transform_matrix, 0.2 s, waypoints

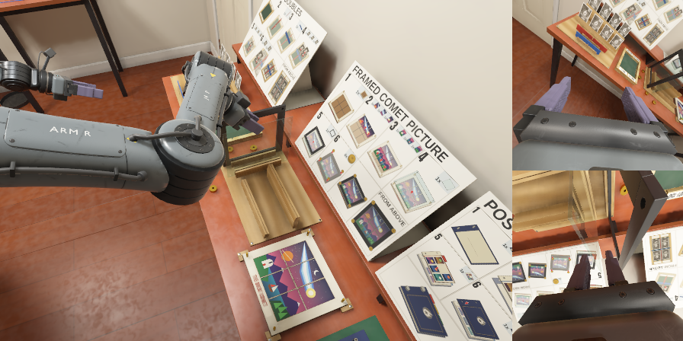R 630 -193 209, 59 -27 -77, 41 91 0, 30. L 394 327 172, 80 -26 -53, -8 -94 34, 94. Base. Camera 182 -654 807, 44 45 -78, 71 -70 -1
right matrix: -0.697 0.414 0.586 0.630 0.317 0.910 -0.266 -0.193 -0.643 0.001 -0.766 0.209; gripper: 0.030
left matrix: 0.589 -0.081 0.804 0.394 0.230 -0.937 -0.263 0.327 0.774 0.340 -0.534 0.172; gripper: 0.094
base: 0.000 0.000 0.000

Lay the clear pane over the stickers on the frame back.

right matrix: -0.701 0.411 0.583 0.630 0.314 0.911 -0.265 -0.193 -0.640 -0.003 -0.768 0.209; gripper: 0.000
